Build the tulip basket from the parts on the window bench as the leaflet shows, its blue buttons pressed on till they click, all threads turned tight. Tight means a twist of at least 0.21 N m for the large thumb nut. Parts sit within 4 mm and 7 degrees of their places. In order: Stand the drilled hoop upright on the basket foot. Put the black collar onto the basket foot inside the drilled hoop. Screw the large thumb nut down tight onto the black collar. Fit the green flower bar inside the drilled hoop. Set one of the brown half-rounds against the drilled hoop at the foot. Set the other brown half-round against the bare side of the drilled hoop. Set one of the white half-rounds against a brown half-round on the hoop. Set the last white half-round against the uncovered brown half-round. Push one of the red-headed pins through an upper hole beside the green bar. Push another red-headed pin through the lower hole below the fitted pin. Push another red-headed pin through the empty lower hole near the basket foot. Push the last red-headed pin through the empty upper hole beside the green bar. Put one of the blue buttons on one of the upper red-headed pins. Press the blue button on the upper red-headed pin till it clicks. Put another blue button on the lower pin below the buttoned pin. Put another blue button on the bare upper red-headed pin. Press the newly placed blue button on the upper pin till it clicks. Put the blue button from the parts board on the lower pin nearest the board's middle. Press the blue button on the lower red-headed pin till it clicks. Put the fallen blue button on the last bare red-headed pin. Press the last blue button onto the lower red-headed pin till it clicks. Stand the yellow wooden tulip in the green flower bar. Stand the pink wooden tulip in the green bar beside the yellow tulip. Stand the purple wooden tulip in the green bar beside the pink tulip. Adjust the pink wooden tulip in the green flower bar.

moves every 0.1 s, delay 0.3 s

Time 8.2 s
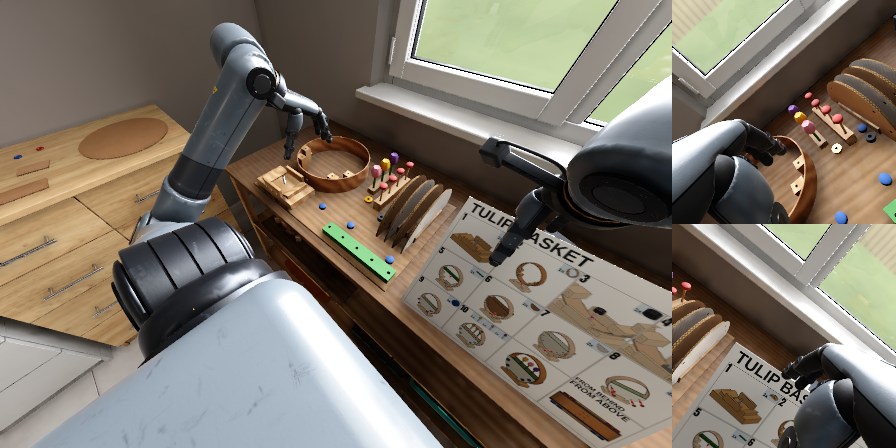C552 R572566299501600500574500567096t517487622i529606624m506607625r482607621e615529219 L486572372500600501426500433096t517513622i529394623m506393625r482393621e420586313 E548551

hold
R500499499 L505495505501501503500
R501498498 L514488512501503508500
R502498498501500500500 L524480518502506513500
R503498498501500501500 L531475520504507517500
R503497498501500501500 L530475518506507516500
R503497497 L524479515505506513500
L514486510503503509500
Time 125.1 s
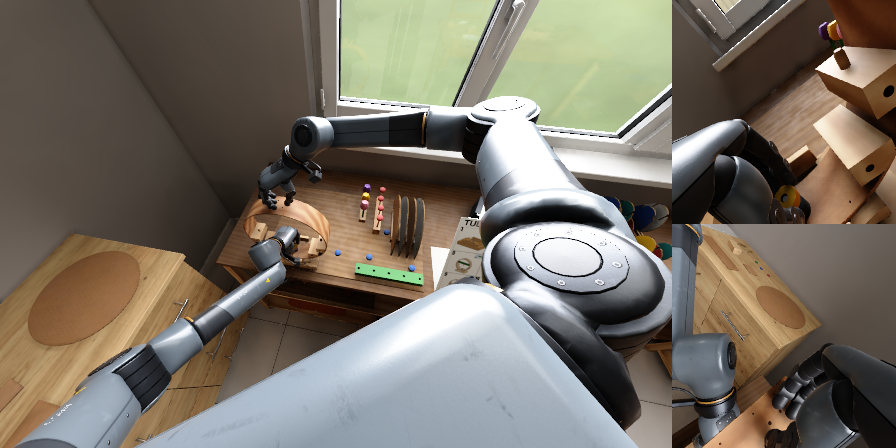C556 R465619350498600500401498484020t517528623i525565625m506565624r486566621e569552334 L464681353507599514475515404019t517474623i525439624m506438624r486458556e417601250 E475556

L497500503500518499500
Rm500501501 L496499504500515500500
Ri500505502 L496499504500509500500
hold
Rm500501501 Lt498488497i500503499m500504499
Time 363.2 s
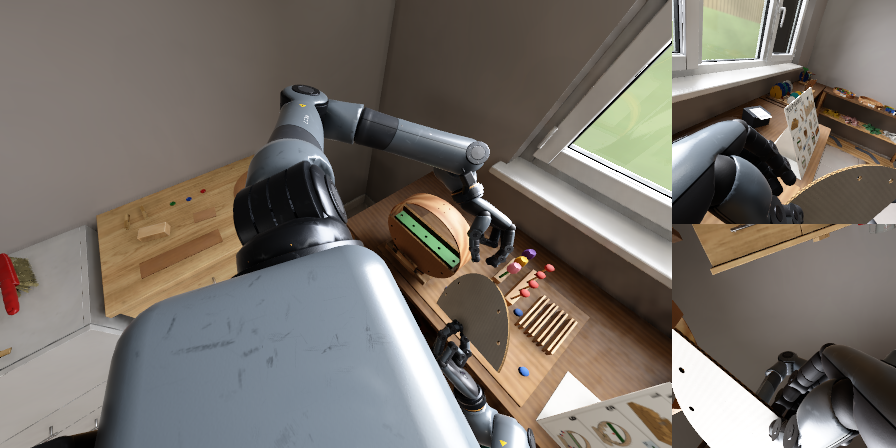C556 R576642274528439574405492530000t517538623i524554625m506553624r486543556e542617174 L587610304481563425403500525018t517471624i525436625m506436624r487460567e487558358 E571555

B500500581
B500500579
B500500576
B500500572
B500500567
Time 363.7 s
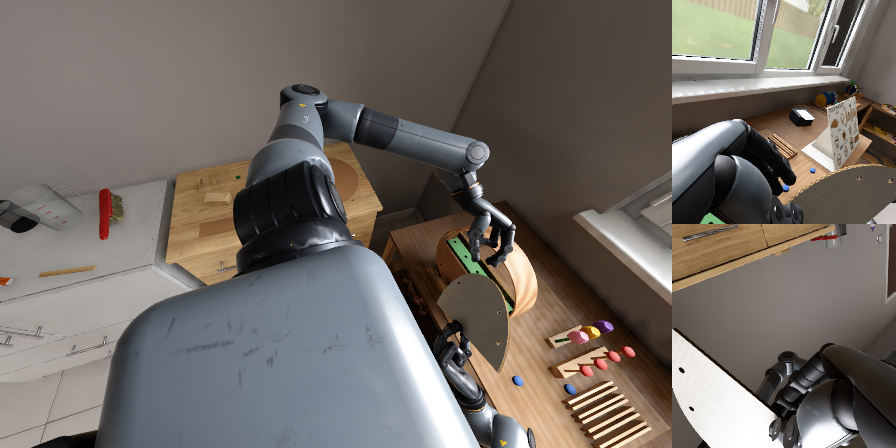C556 R576642274528439574405492530000t517538623i524554625m506553624r486543556e543617174 L587610304481563425403501525018t517471624i525436625m506436624r487460567e487558358 E571555

B500500560
B500500553
L501500499 B500500545
B500500536
R500500499 B500500526
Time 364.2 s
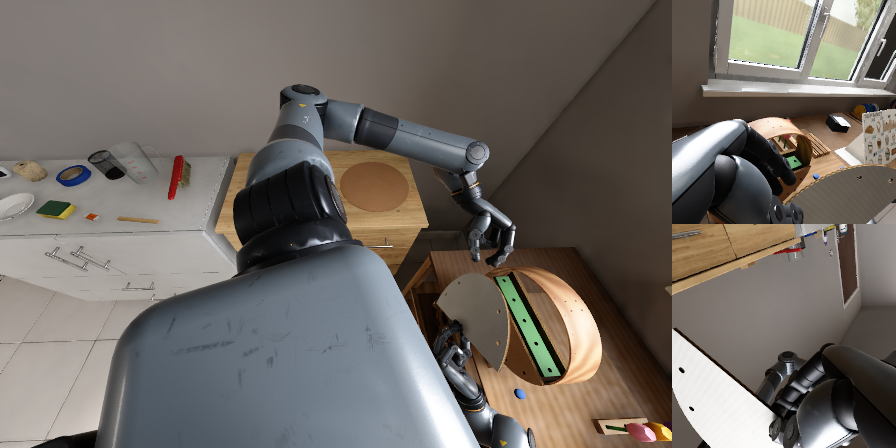C556 R576642274528439574405492530000t517538623i524554625m506553624r486543556e543617174 L587609304481563425403501525018t517471624i525436625m506436624r487460567e487558358 E571555

B500500517
R501500498 L501500498
hold
hold
hold
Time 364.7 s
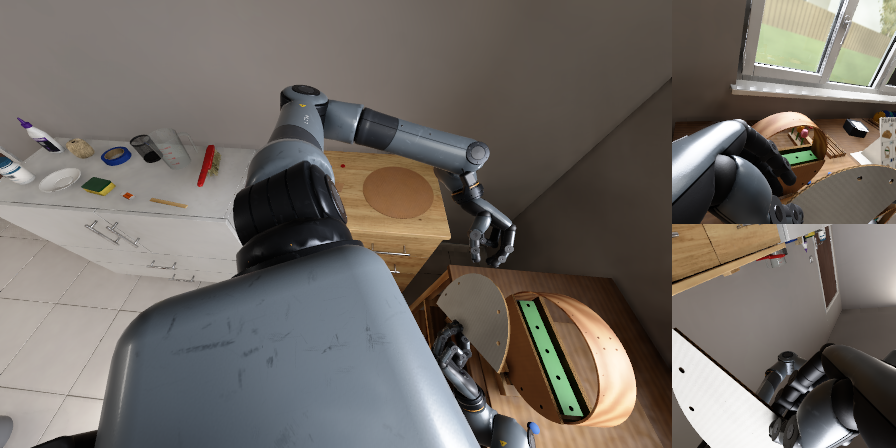C556 R576642273528439574405492530000t517538623i524554625m506553624r486543556e543617174 L587610304481563425403501525018t517471624i525436625m506436624r487460567e487558358 E571555

hold
hold
E495500
E479499
E452497
E422496
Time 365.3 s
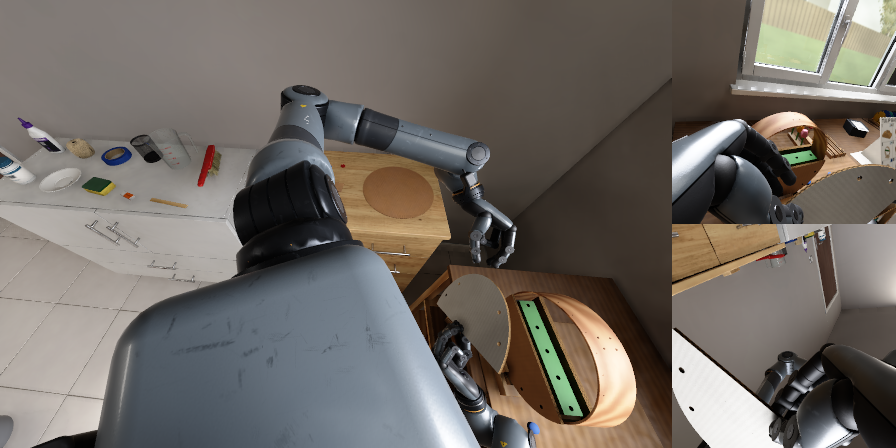C556 R576642273528439574405492530000t517538623i524554625m506553624r486543556e543617174 L587610304481563425403501525018t517471624i525436625m506436624r487460567e487558358 E571555

E392495
E368494
E350493
E340492
E338492
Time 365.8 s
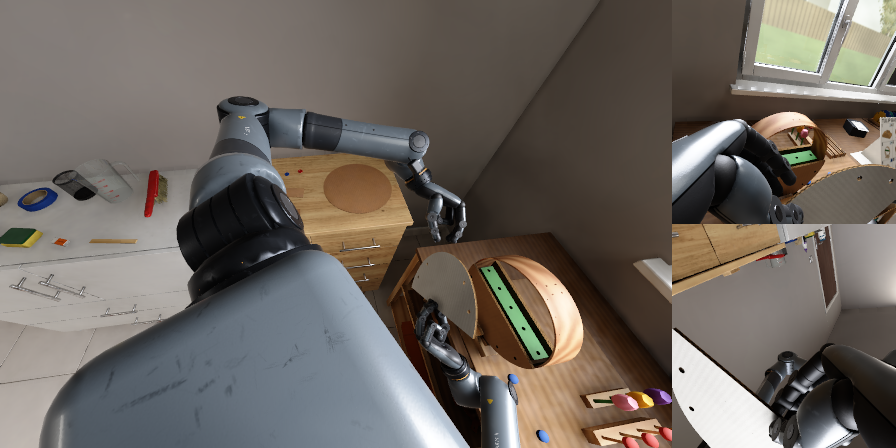C555 R557642296501439579400492494000t517538623i524554625m506553624r486543556e561618191 L556610329509563423401501489018t517471624i525436625m506436624r487460567e444558344 E550554

Rt500512496i499492497 E345492
E359493
E381494
E409496
E441497
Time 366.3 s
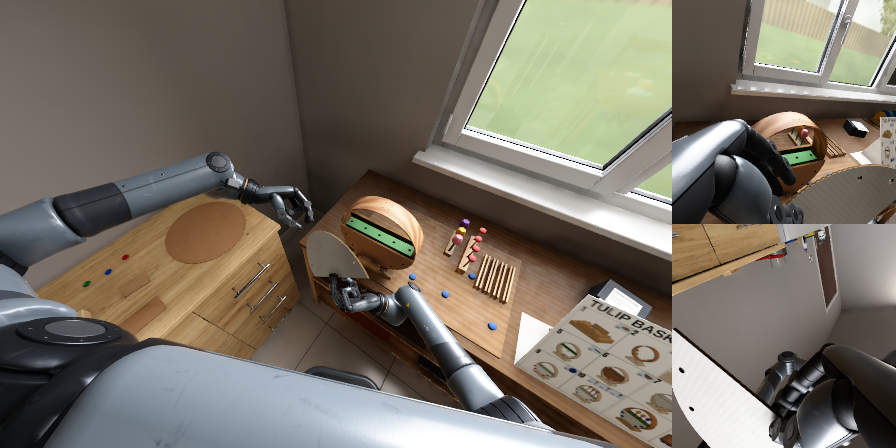C553 R490643313441439552439492421000t516538623i524554624m506553624r486543556e571619247 L465611334564563456443501418018t517471624i525436625m506436624r487460567e379559260 E501552

hold
hold
hold
hold
hold
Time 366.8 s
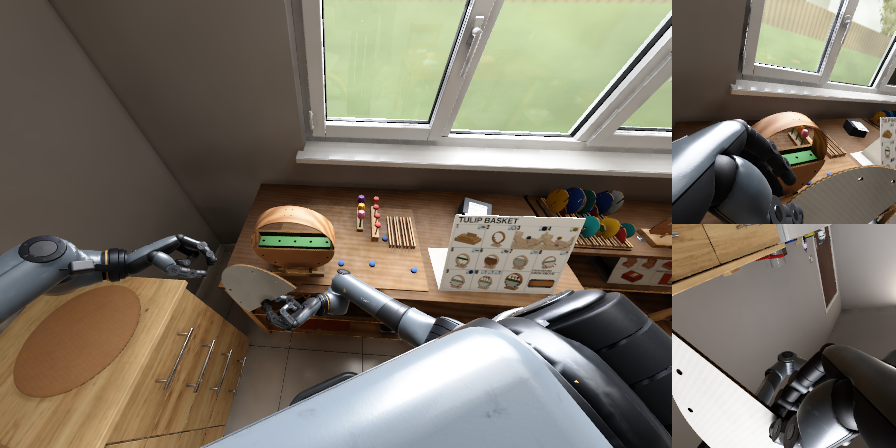C551 R458644301425439525475492404000t516538623i524554624m506553624r486543556e559619272 L427611310576563485480501402018t517471624i525436625m506436624r487460567e378559208 E478551

hold
R501500499501500500500
R505498496506498499500
R509496493512495498500
R512495492517493496500
R512495492522491495500
R511495493525491494500t502513496
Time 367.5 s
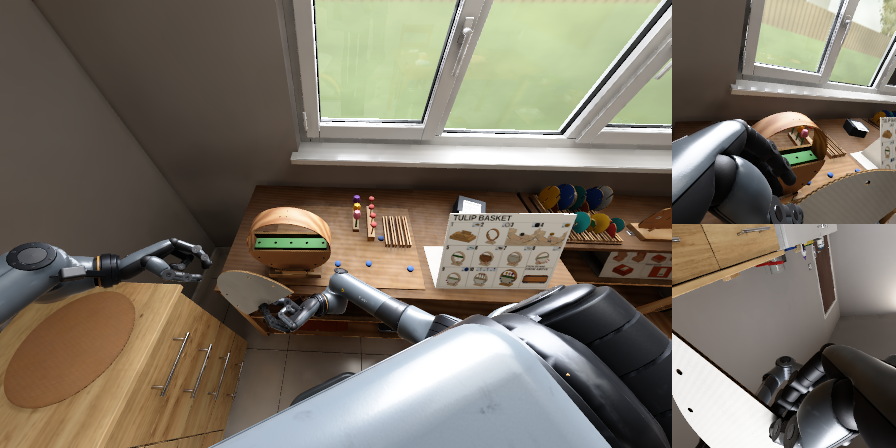C551 R460643299423438516479501402000t516538623i524554624m506553624r486543556e562618274 L426611310576563485480501402018t517471624i525436625m506436624r487460567e378559207 E478551

R509495494526491494500
R507495496526491493500
R505496498526492493500
R503497500527492493500
R501497502527491493500
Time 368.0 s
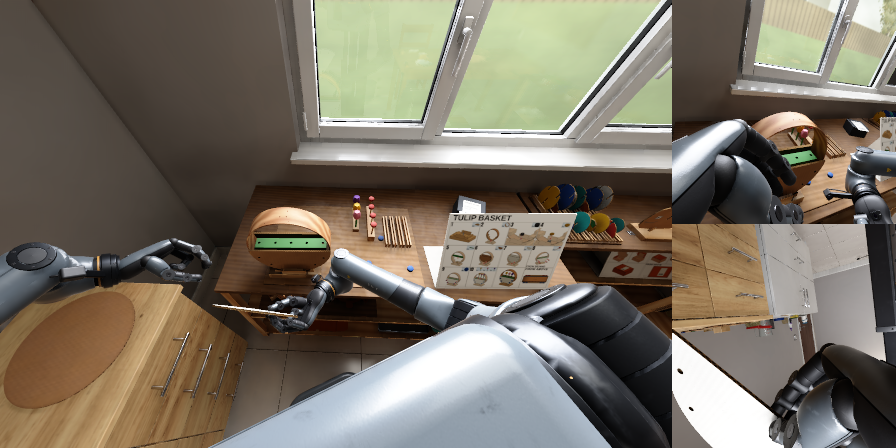C551 R465641294417449476497546411000t516538623i524554624m506553624r486543556e573613282 L426611310576563485480501402018t517471624i525436625m506436624r487460567e378560207 E478551

R500497503526491493500
R500497504526491493500
R499497506526491493500
R498497508526490493500
R498497509525489493500
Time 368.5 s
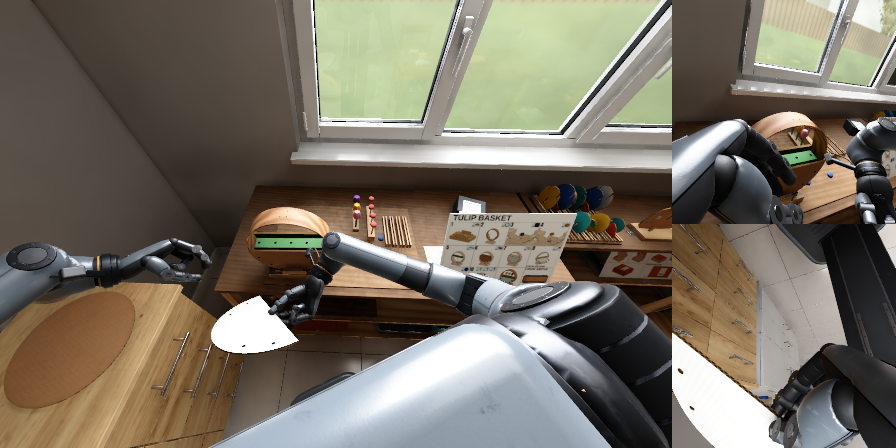C551 R466640294420481444518582446000t516538623i524554624m506553624r486543556e578606293 L426611310576563485480501402018t517471624i525436625m506436624r487460567e378560207 E478551

R498498511525489494500
R497498513525488494500
R497498514525487493500
R497498515525487493500
R497499517524487494500
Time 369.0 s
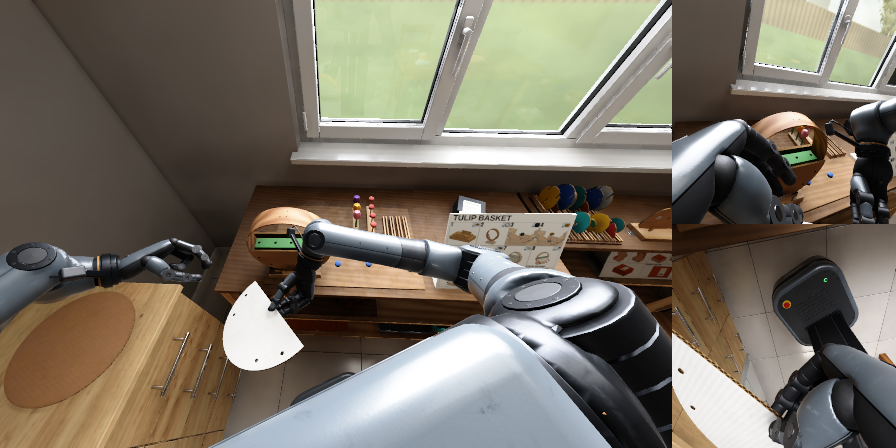C551 R465641299433521429535594496000t516538623i524554624m506553624r486543556e575598305 L426611310576563485480501402018t517471624i525436625m506436624r487460567e378559207 E478551

R497499518523486494500
R497499519524485493500
R498500521524485493500
R498500522523486493500
R498501523523486493500
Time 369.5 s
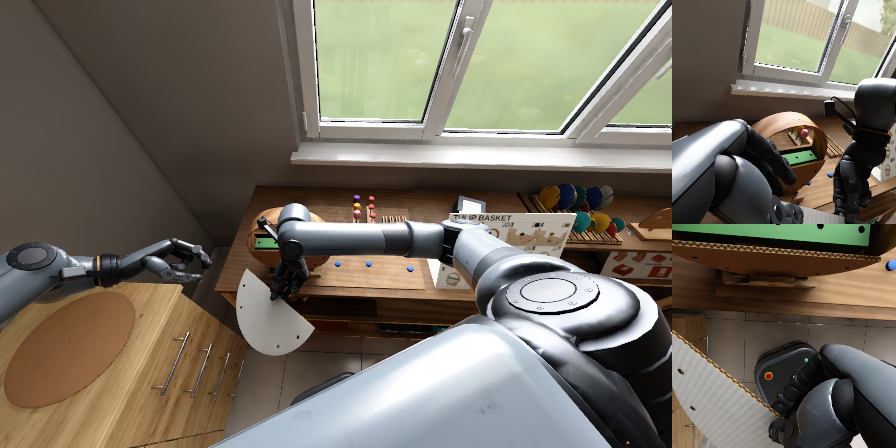C551 R465641309458561433540579547000t516538623i524554624m506553624r486543556e565590316 L426611310576563485480501402018t517471624i525436625m506436624r487460567e378559207 E478551

R498502523524485494500
R499502524524485494500
R500503525524486494500
R500504527524486494500
R499505527524486494500
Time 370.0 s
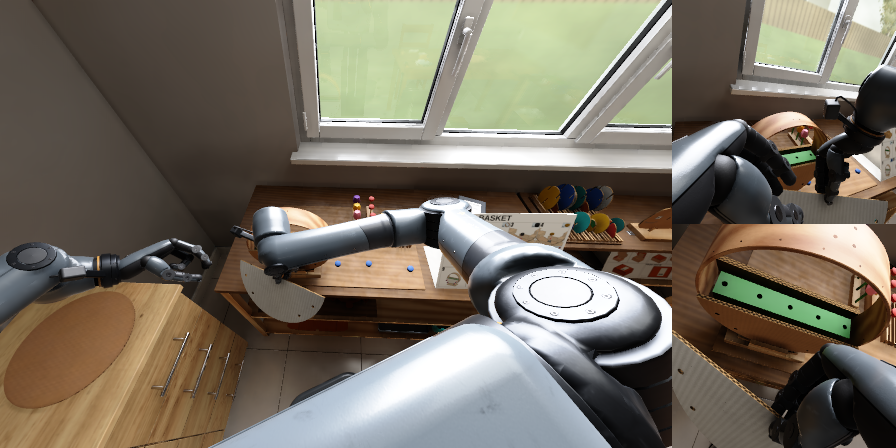C551 R465643323483590459528544585000t516538623i524554624m506553624r486543556e557583322 L426611310576563485480501402018t517471624i525436625m506436624r487460567e378559207 E478551

R499506527523487495500
R500507527521489496500e494492504
R501508524517492497500e495494503
R500508520512494498500e497498501
R501505511506497499500e499500500
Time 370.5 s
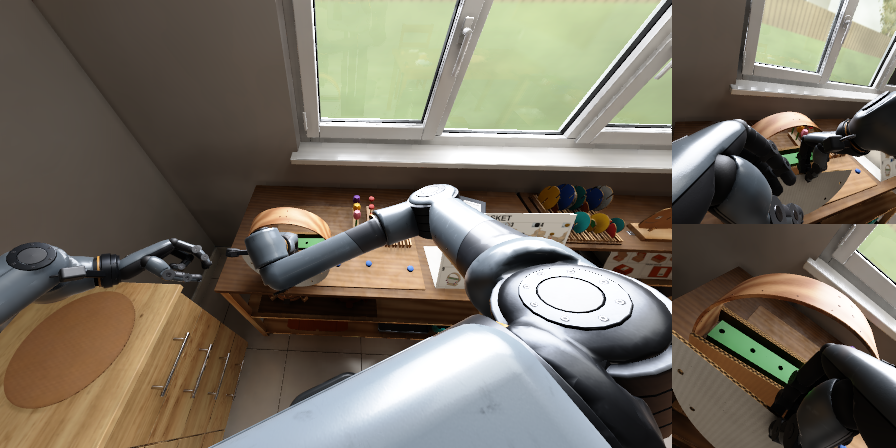C551 R465646339499600499507501600000t516538623i524554624m506553624r486543556e552578325 L426611310576563485480501402018t517471624i525436625m506436624r487460567e378559207 E478551

R500501504502499500500e500499500
hold
hold
hold
R499501502503498501500
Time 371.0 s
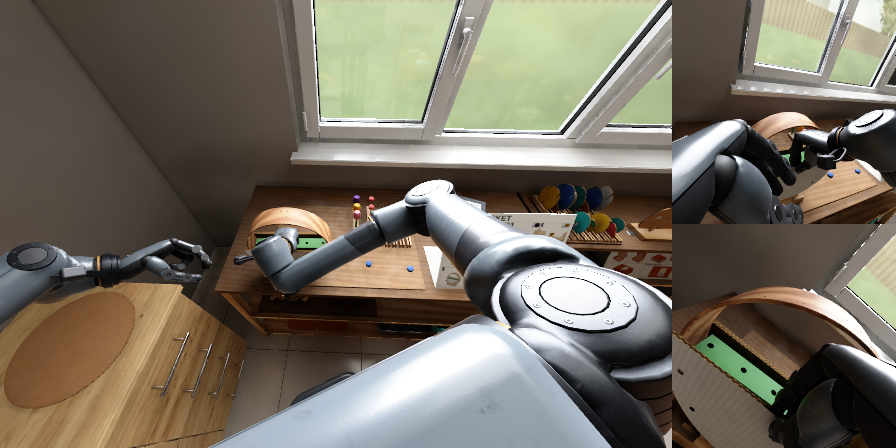C551 R465649345501599510501490599000t516538623i524554624m506553624r486543556e551577325 L426611310576563485480501402018t517471624i525436625m506436624r487460567e378560207 E478551

R497502506506495501500
R498503508503496500500
R499504508498499500500
R500506507
R501508504498500500500
R500509502
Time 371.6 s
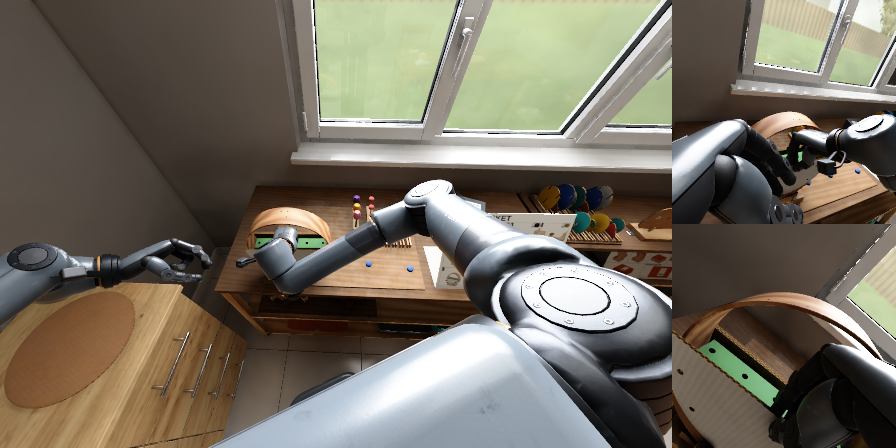C551 R464650348499599515497485599000t516538623i524554624m506553624r486543556e551577325 L426611310576563485481501402018t517471624i525436625m506436624r487460567e378560207 E478551

R500509502499500501500
R500506501499500501500
hold
hold
hold
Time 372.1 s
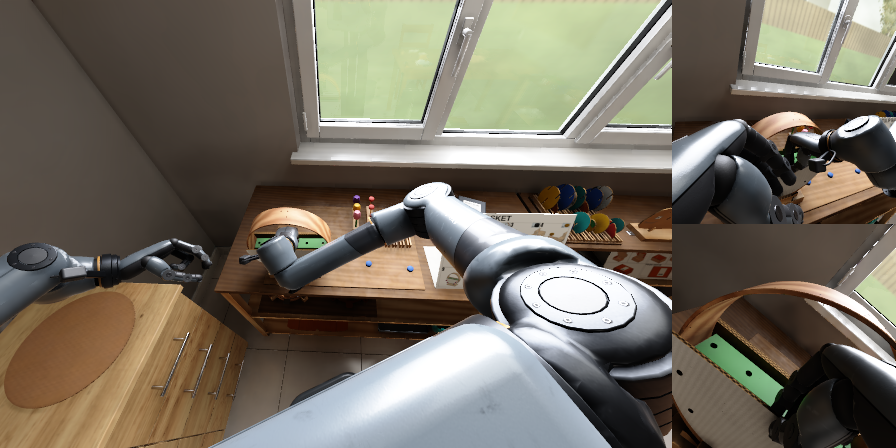C551 R464654350499599511497489599000t516538623i524554624m506553624r486543556e551579324 L426611310576563485481501402018t517471624i525436625m506436624r487460567e378560207 E478551

hold
Rt501508497i500495498m500496498
Rt500501500i500499500m500499500
Rt500499500i500501500m500501500
Rt500499500i500502500m500502500
Rt500498500i500502500m500502500
Rt500498500i500503500m500503500
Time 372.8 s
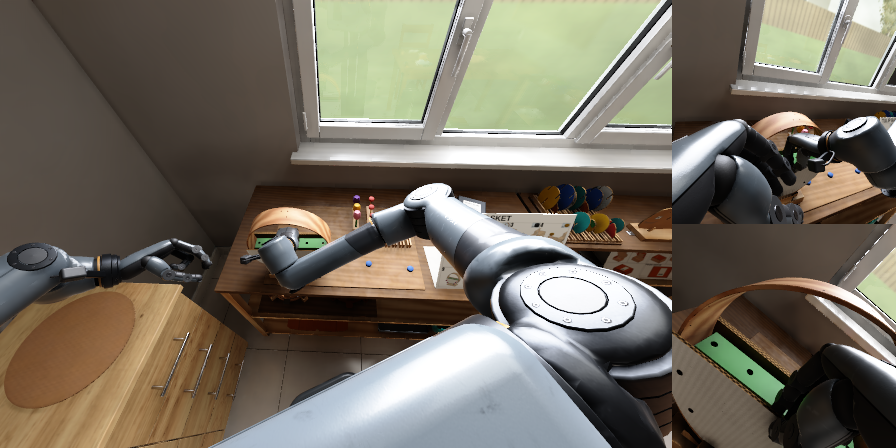C551 R464654350499599511497489599001t516537623i524555625m506554625r486543556e551579324 L426611310576563485480501402018t517471624i525436625m506436624r487460567e378560207 E478551

Rt500494500i501507500m500507500r500499503
Rt500496500m500507500r500498506
Rr500497507
Rr500498506
Rr500499504
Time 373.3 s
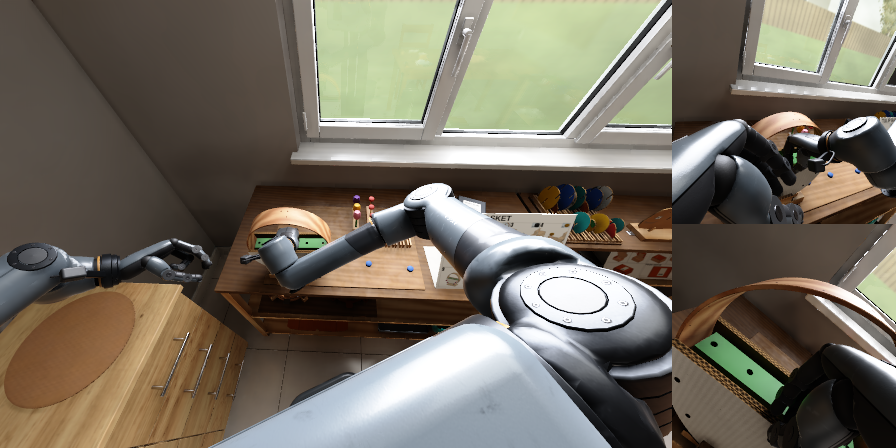C551 R464654350499599511497489599011t516532623i525560625m506560625r487542558e551579324 L426611310576563485480501402018t517471624i525436625m506436624r487460567e378560207 E478551

Rr500500503
hold
hold
R500491494e501495503
R500483486e501493504
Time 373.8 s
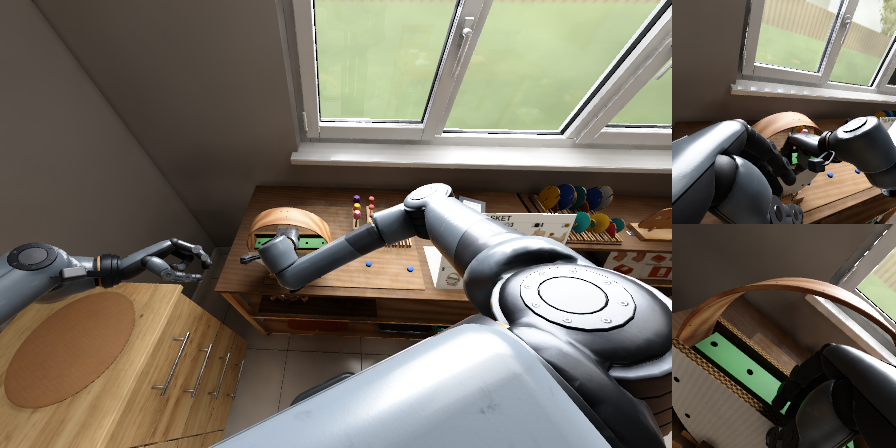C551 R464654350499599511497489599016t516531623i525563625m506563625r487540566e551579324 L426611310576563485480501402018t517471624i525436625m506436624r487460567e378560207 E478551

R497485475501499498500e496498501
R492491466501496495500e486503498
R480496466503493491500e470503497
R470497473505491488500e457502494
R469498481504492488500e458499493
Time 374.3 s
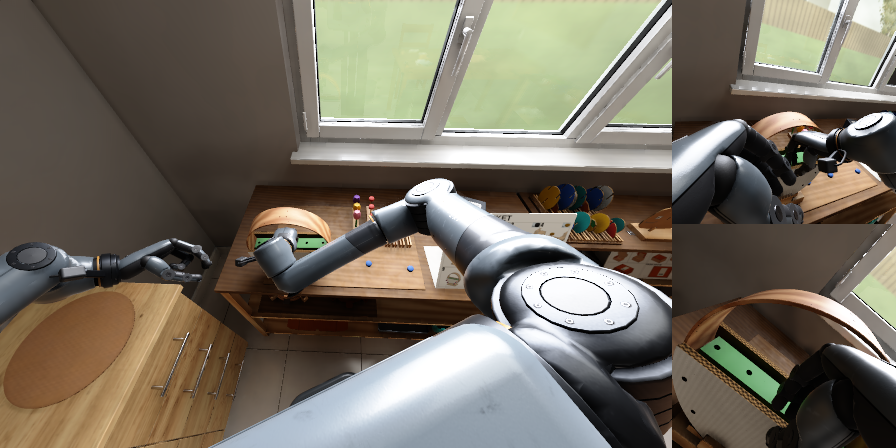C551 R463649342500599512495488599016t516531623i525563625m506563625r487540566e549577325 L426611310576563485480500402018t517471624i525436625m506436624r487460567e378559207 E478551

R476497487503494491500
R488498494501497495500
R497499498500499498500
hold
hold
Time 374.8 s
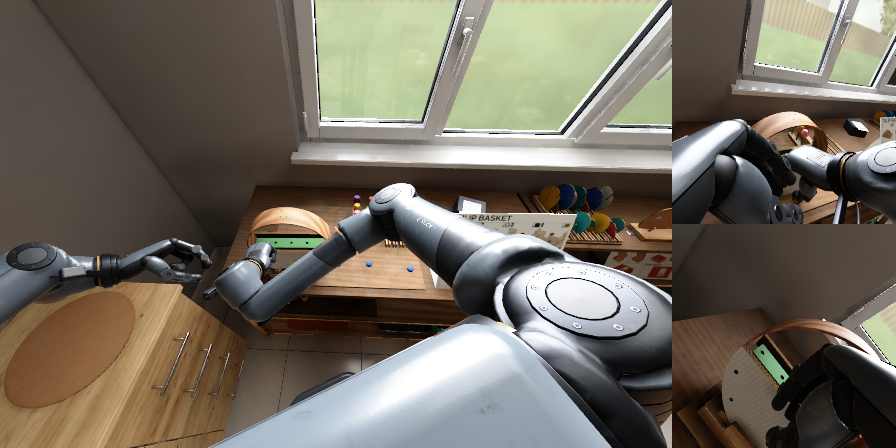C551 R451647331516597519480484597016t516531623i525563625m506563625r487540566e531577322 L427611310576563485480501402018t517471624i525436625m506436624r487460567e379559207 E478551

B500500501
B500500511
B500500526
B500500537
L499500498 B500500533
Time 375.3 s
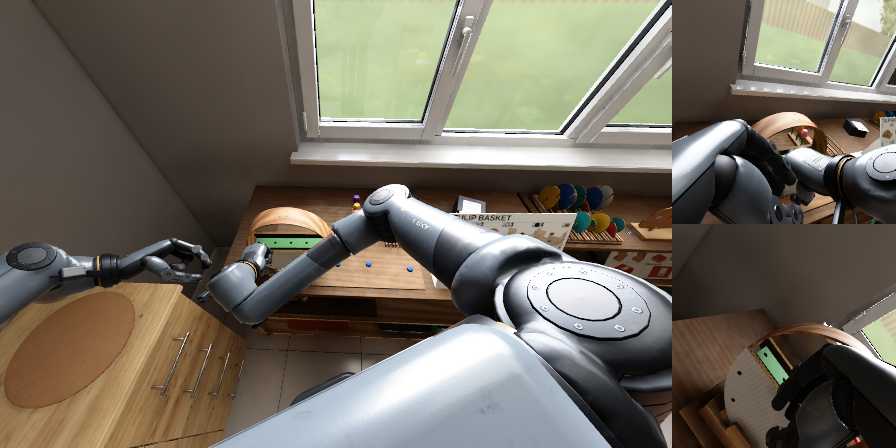C551 R450647330517597519479484597016t516531623i525563625m506563625r487540566e530577322 L426611310576563485480500402018t517471624i525436625m506436624r487460567e378559206 E478551

B501500517
B507500506
B521500506
L502501505 B536500513
B547501520
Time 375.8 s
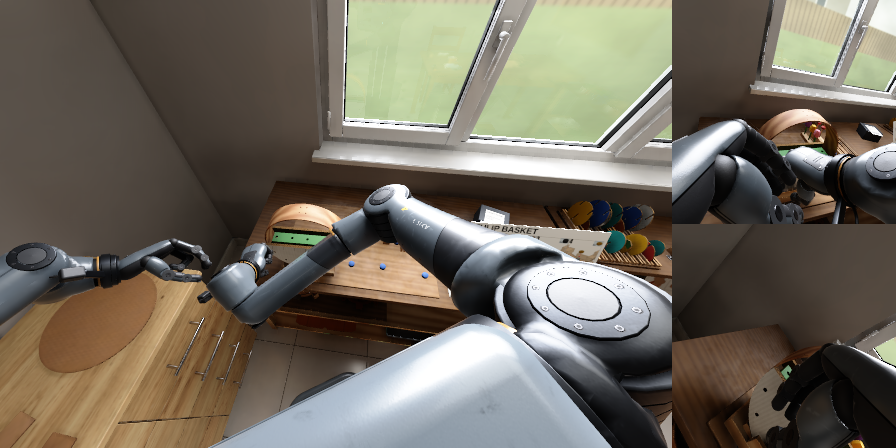C551 R450647331517597520479484597016t516531623i525563625m506563625r487540566e531578324 L427611310576563485481501402018t517471624i525436625m506436624r487460567e379560209 E478551

B552501523
B552501523
B546501519
B535501515
B520500508
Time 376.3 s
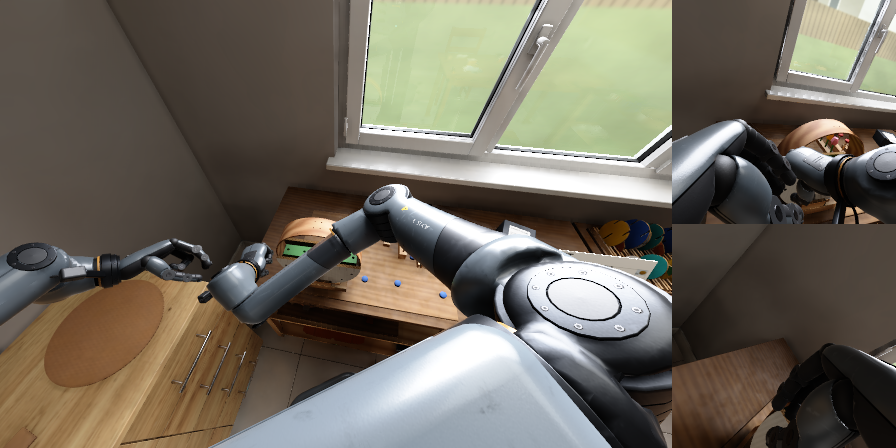C551 R450647330517597519479485597016t516531623i525563625m506563625r487540566e529577324 L427612310576563485481500402018t517471624i525436625m506436624r487460567e377559208 E478551

L503497496
hold
hold
hold
hold
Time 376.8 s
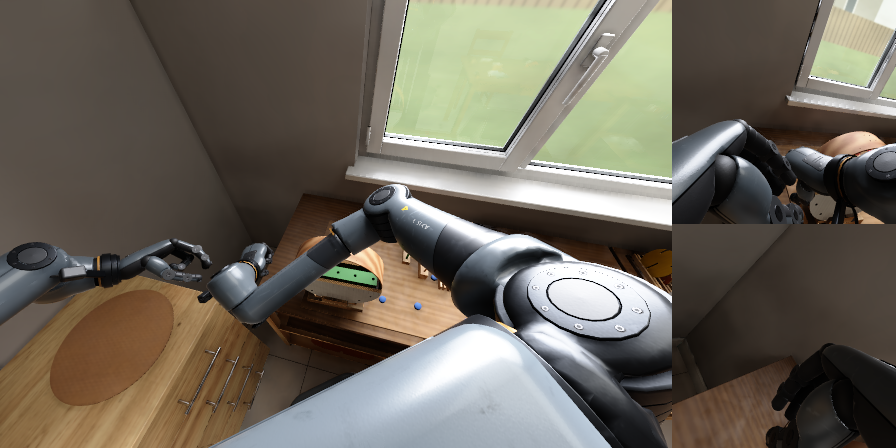C551 R450647330517597519479485597016t516531623i525563625m506563625r487540566e531577321 L427611309576563485480500402018t517471624i525436625m506436624r487460567e378559206 E478551

hold
hold
R501499499
hold
hold
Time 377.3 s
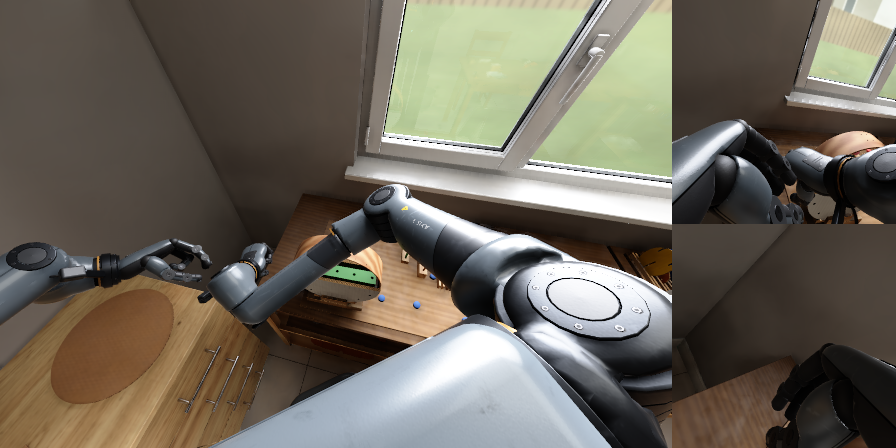C551 R450647330517597519479485597016t516531623i525563625m506563625r487540566e531577321 L427611310576563485481500402018t517471624i525436625m506436624r487460567e378559207 E478551

Rt500499500i500502500
Rt500491502i501511502m500495496
Rt500476503i502526503m500482478
Rt500464500i503533500m500482463
Rt501466496i503529496m500488463
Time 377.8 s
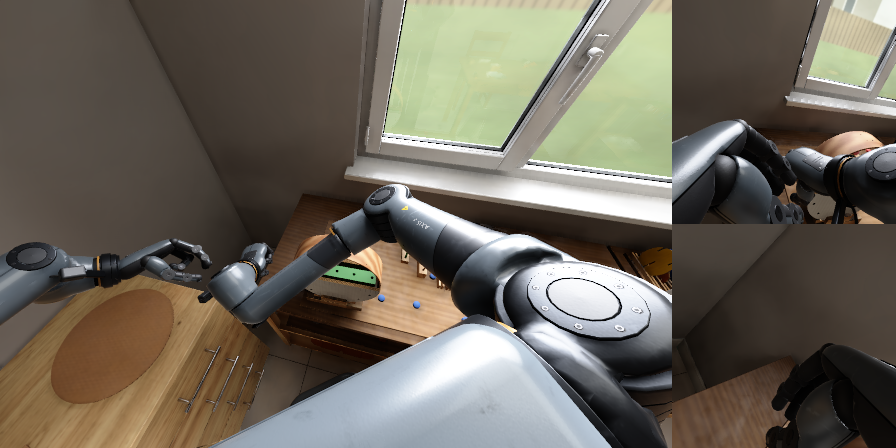C551 R450647331517597519479484597017t516530623i525564625m506563625r487540566e531577322 L427611310576563485481501402018t517471624i525436625m506436624r487460567e378559207 E478551

Rm500499475
Rm500500488
Rm500500494
Ri500501500
hold
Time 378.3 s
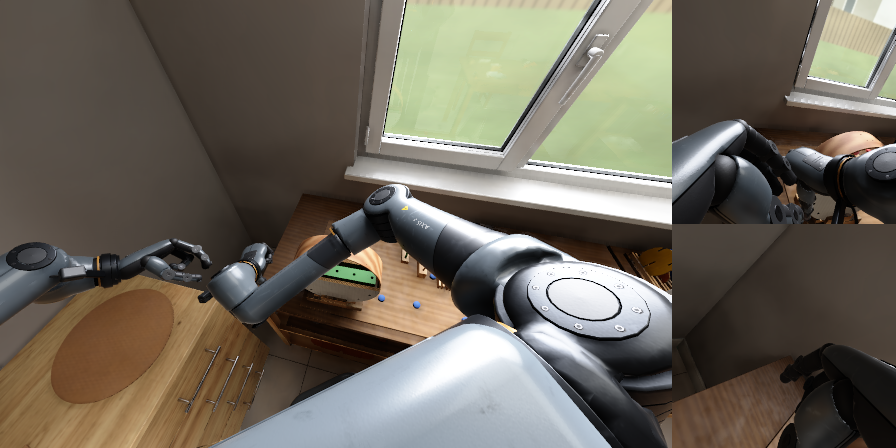C551 R450647331517597519479484597068t517489622i529604624m506544579r487540566e530577322 L427611310576563485480501402018t517471624i525436625m506436624r487460567e378559207 E478551

hold
hold
hold
hold
hold
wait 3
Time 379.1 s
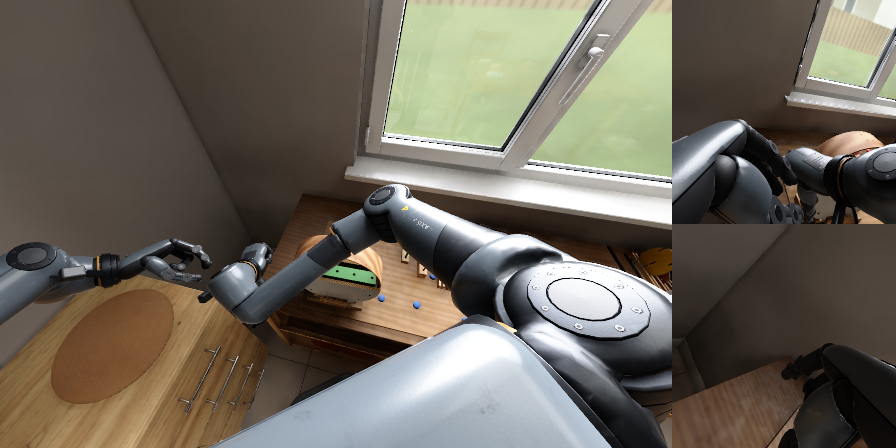C551 R450647331517597519479484597071t517487622i529605624m506543575r487540566e531577322 L427611310576563485480501402018t517471624i525436625m506436624r487460567e378559207 E478551

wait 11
R511490499500500498500t500511502i499491502
R522478499500500496500t500517502i499486501
R527468508500501494500t500516501i499486501
R529461518500501492500t500511500i499490500e522477514
R529458526500500491500t500511500i499489500e524470515
R529460531499498492500t500514500i499490500e528469513
R533462532499497492500t500513500i499490500e534470510
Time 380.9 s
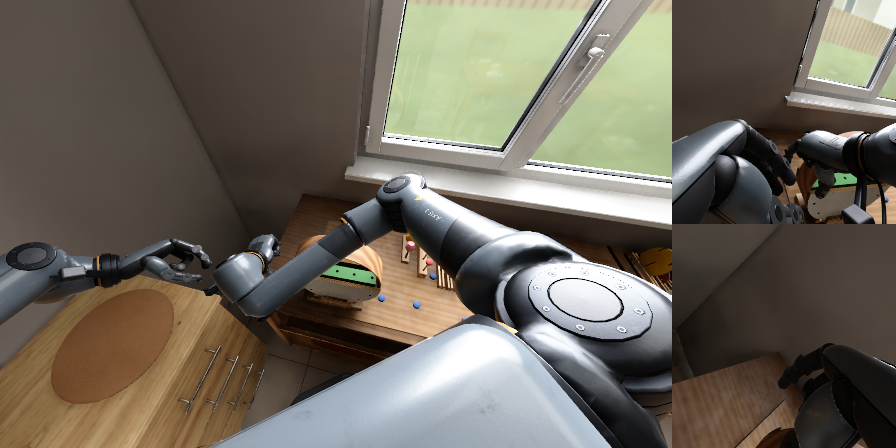C551 R461634334525595519479486597045t517505624i527589625m506543575r487540566e539571327 L426611310576563485480501402018t517471624i525436625m506436624r487460567e378559207 E478551

R539466530500497492500t500499500i500497500e537473506
R546473525500496493500t500501499i500495499m500500499e544473502
R551479520500496494500t500497500i500497500m500501500
R556487513501496494500t500503500i500495500
R559494508502496494500t500504500
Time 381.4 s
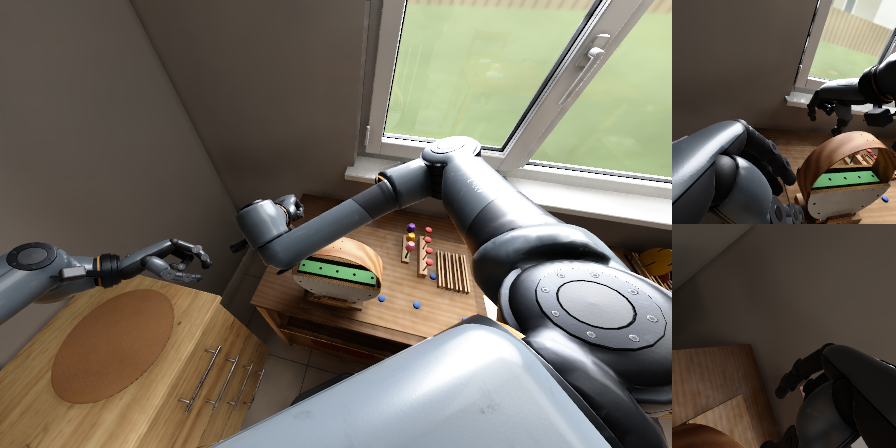C551 R482615350537591521471490595028t517516624i526577625m506543575r487540566e559555331 L427611310576563485481501402018t517471624i525436625m506436624r487460567e378559207 E478551

R559503502502497494500t500504500i500496500e550485481
R558510497503498494500t500509499i499491498m500499498r500500498e545487478
R556515494503499494500t499500500i500499500m500499500r500500501
R555520492503500495500t499499500i500503500r500500501
R553525490504501495500m500500501
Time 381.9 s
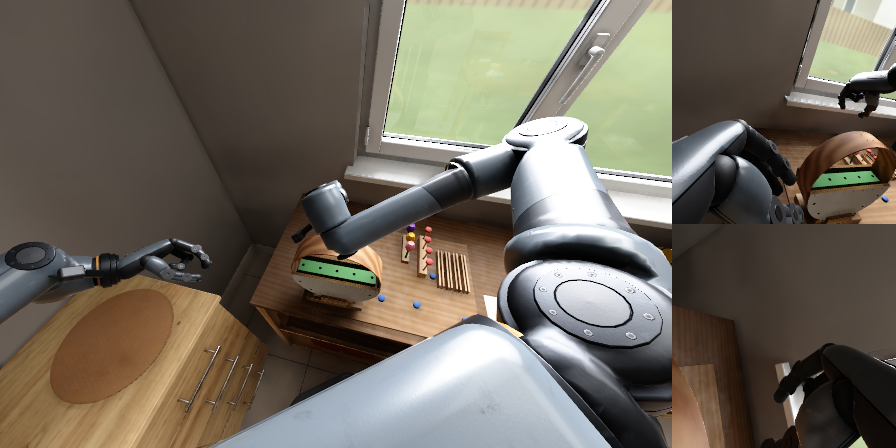C551 R513612353545585527464490593019t517521623i526569625m506544575r487540566e587545322 L426610310576563485481501402018t517471624i525436625m506436624r487460567e378559207 E478551

R551529489504502495500t500499500
R549533490504503495500e519502483
R547536490504503495500e513505488
R544539490504504495500
R542541491504505495500
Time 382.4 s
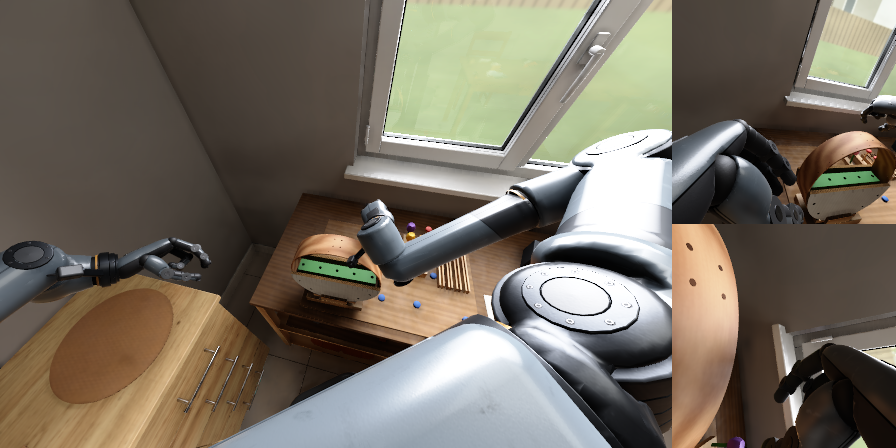C551 R542626348553579531465487593021t516520623i526572625m506543575r487540567e604546309 L426610310576563485480501402018t517471624i525436625m506436624r487460567e378559207 E478551

R540543494504505495500
R539544496504505496500
R538544500503505496500e496520502
R536542504502504497500e493520503
R530536507501503498500
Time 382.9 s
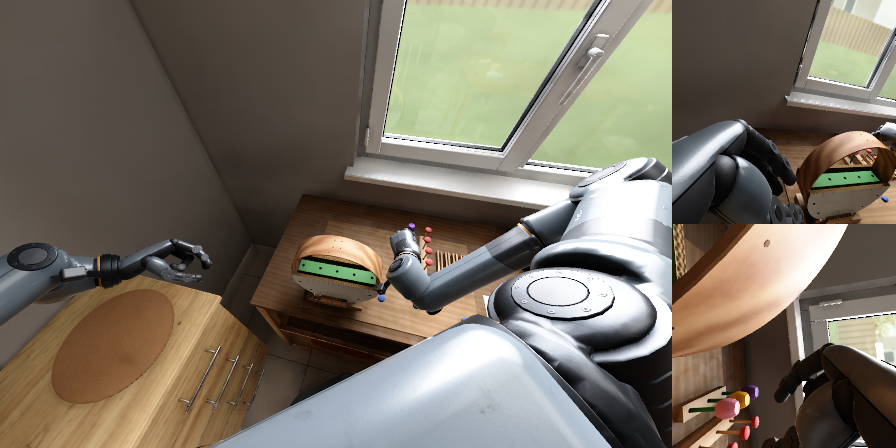C551 R566650344563571532472483594021t516520623i526572625m506543575r487540567e606555306 L426611310576563485481501402018t517471624i525436625m506436624r487460567e378560207 E478551

R524528507
R514515505
hold
hold
R499499500501500500500
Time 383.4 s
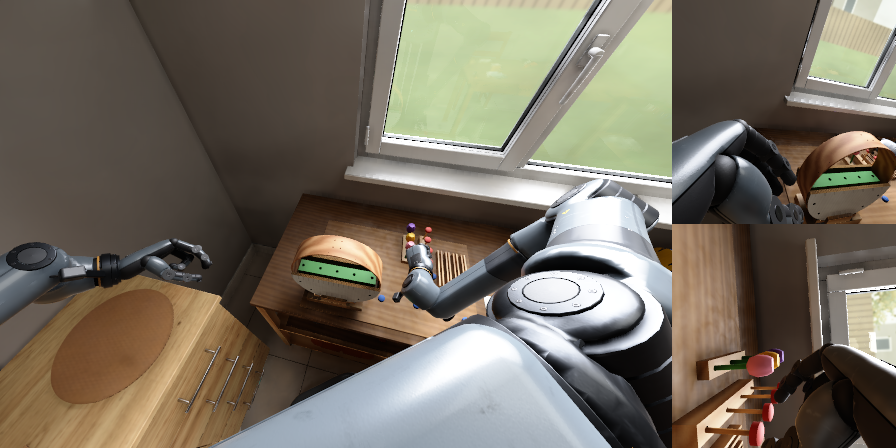C551 R581667347566568531475482595021t516520623i526572625m506543575r487540567e604562306 L426611310576563485481500402018t517471624i525436625m506436624r487460567e378559207 E478551

hold
hold
hold
R508507503
R515514506499500500500
R516515507
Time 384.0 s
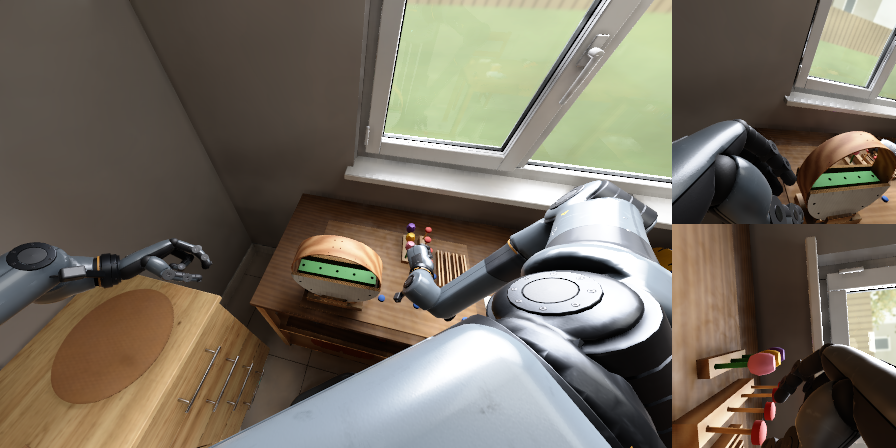C551 R581666347566568531475481595021t516520623i526572625m506543575r487540567e604563307 L426611310576563485481500402018t517471624i525436625m506436624r487460567e378559207 E478551

R513512506
R507507503
hold
hold
hold
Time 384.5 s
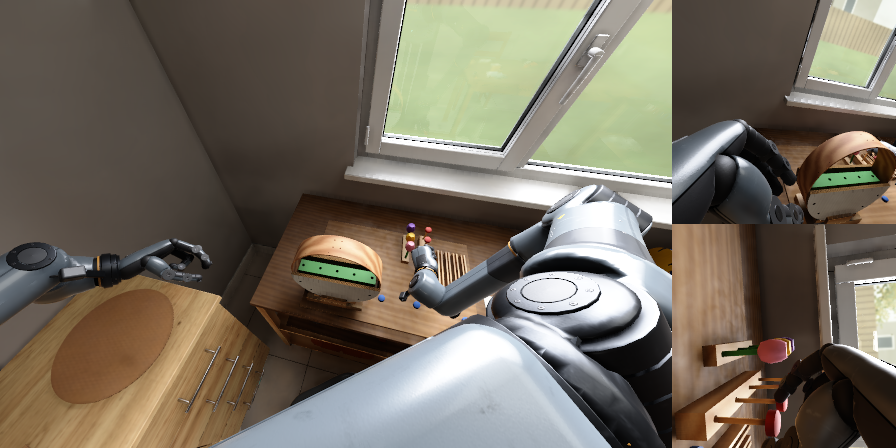C551 R587673350566568531475482595021t516520623i526572625m506543575r487540567e604565306 L426611310576563485481500402018t517471624i525436625m506436624r487460567e378559207 E478551

hold
Rt500506500i499495500 Lt500494500i499507500m500505500
Rt500511500i499490500
Rt500511500i499489500 Lt500494500m500505500
Rt501505499i500495499m500500499r500500499 Lt501494498i500505498m500503499
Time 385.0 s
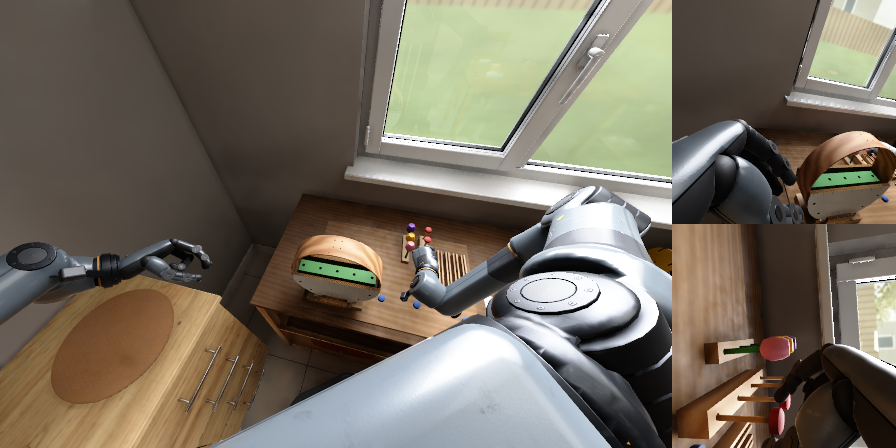C551 R587673350566568530475482595019t517521623i526571625m506543575r487540567e604565306 L426611310576563485481501402016t517470624i525437625m506437625r487460567e378559207 E478551

Rt502512497i499489496m500500497r500500497 Lt500499500i500500499m500501500
Rt503520493i499481492 Li500499500
R500493500t502521493i498480492m500500497r500500497 L505500501500500501500
R500481500t503522493i498480492m500500497r500500497e506483499 L513499504501501504500
R501471499m500500497r500500497e509475497 L521498507502502507500
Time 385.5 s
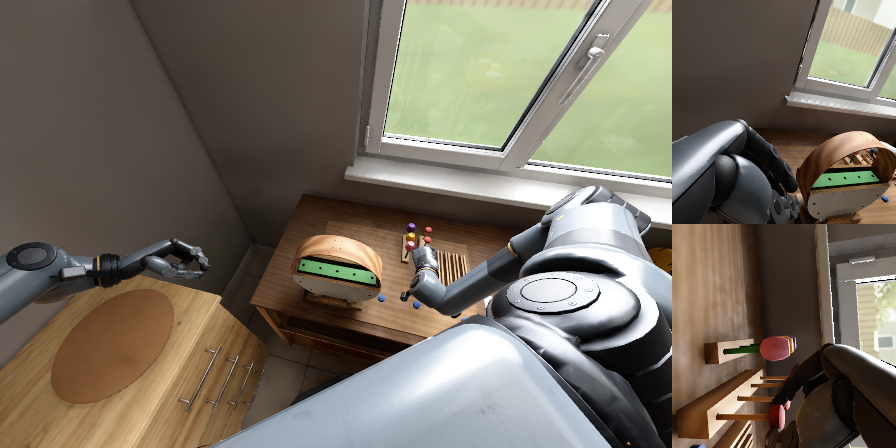C551 R587673350566568531475482595007t516530623i525563624m506544573r487540564e604565306 L427611310576563485480501402005t517464623i524443624m506442624r487460567e378559207 E478551

R501467499m500500497r500500497 L527498509502502508500
R498470503495501501500i498479492m500500497r500500497 L532498511501502509500
R492477509488502503500 L537498512501502509500
R486485514481503504500t506520493m500500497r500501498 L539499514502503509500
R481492517477503505500 L539499514502503509500
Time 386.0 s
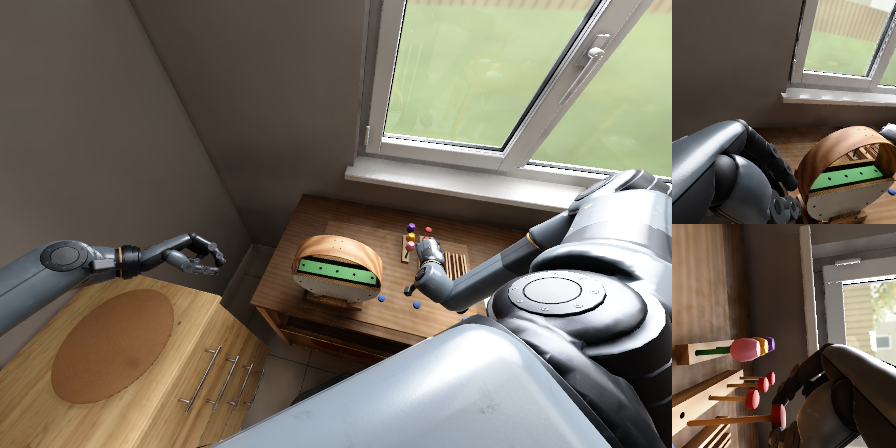C551 R587659350566570528476484596006t514531623i525563624m506544568r487540560e608553304 L438611314567572484477500403006t517464624i524442625m506442625r487460567e377558213 E478551

R477497520475502506500 L540499513502503509500
R474501521474502507500m500501498r500501499 L540499512502503510500
R471505521474501507500 L541499512503502510500
R469508520475499507500e475502526 L541499512504502510500
R468510519475497509500e471504527 L541499511504502511500
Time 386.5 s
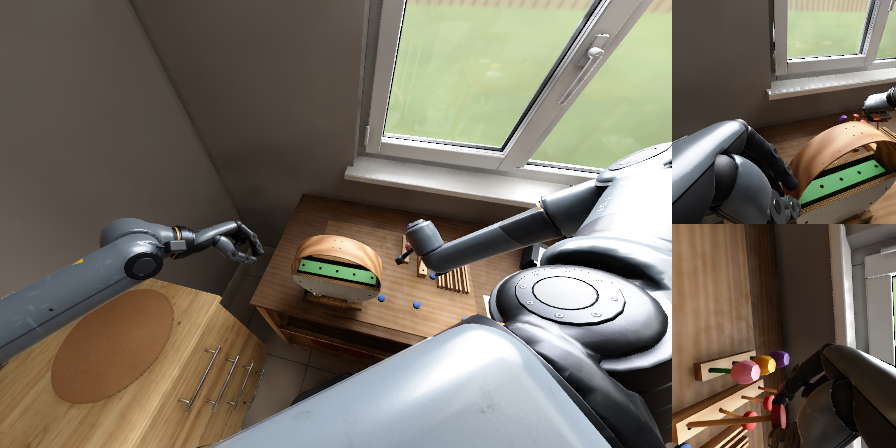C551 R576655358559580493480523595006t514531623i525563624m506544565r487541558e606545307 L459611321552583483472498404006t517464624i524442625m506442625r487460567e379563228 E478551

R468511517476497510500t507520493r500501499e468508527 L540499511504502512500
R468512515476496511500 L540498511505502513500
R471512512477495512500 L541498511505502513500
R473511509478495513500 L541498510505502514500e529502543
R475510507477496513500 L540498510506502514500e532497543
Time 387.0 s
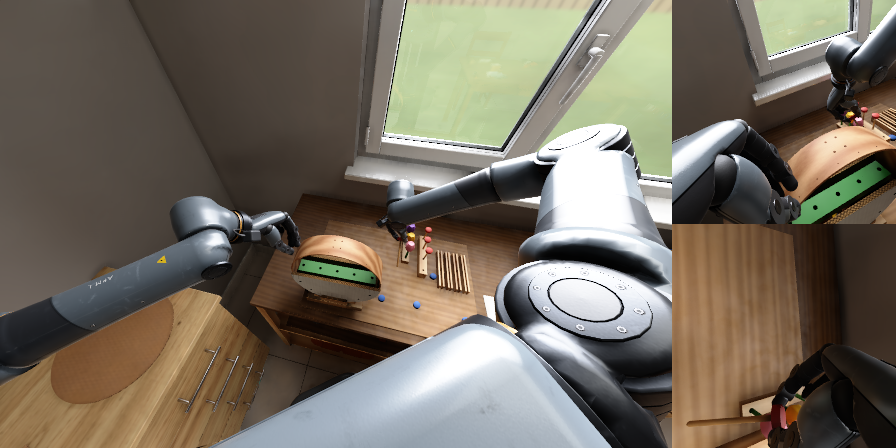C551 R559661367547578458469559574006t515531623i525563624m506545564r486543556e590548321 L481610327533594488469499405006t517464624i524442625m506442625r487460567e389572249 E478551

R476509505478496513500 L537498509506502513500
R479509502480497513500 L532500508505502512500
R483507498483498511500 L525502506504501510500
R488505494487498508500 L518506504503501507500
R493502494492499505500 L511505502502501505500
